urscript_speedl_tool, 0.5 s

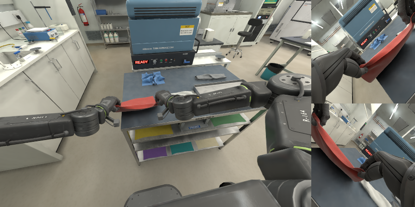R 13 387 380, -19 90 39, -40 -43 81, 0, tips 13 34 104, 17 46 105, 3 45 105, -11 40 102, -23 41 92. L -187 386 343, 4 90 43, -8 43 -90, 0, tips 13 -37 103, 18 -48 105, 3 -47 104, -10 -44 102, -23 -46 92. Base. Camera 503, 0 72 69, 100 0 0

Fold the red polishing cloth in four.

speedl(in_tool([-0.003, 0.011, -0.007, 0.03, 0.00, 0.02]), a=5) # right
rq_move(254) # right
set_thumb([0.000, 0.000, 0.000]) # right
set_index([0.000, 0.000, 0.000]) # right
set_middle([0.000, 0.000, 0.000]) # right
set_ring([0.000, 0.000, 0.000]) # right
set_little([0.000, 0.000, 0.000]) # right
speedl(in_tool([-0.002, -0.010, -0.007, -0.03, -0.01, -0.02]), a=5) # left
rq_move(255) # left
set_thumb([0.000, 0.000, 0.000]) # left
set_index([0.000, 0.000, 0.000]) # left
set_middle([0.000, 0.000, 0.000]) # left
set_ring([0.000, 0.000, 0.000]) # left
set_little([0.000, 0.000, 0.000]) # left
set_base([0.000, 0.000, 0.000])
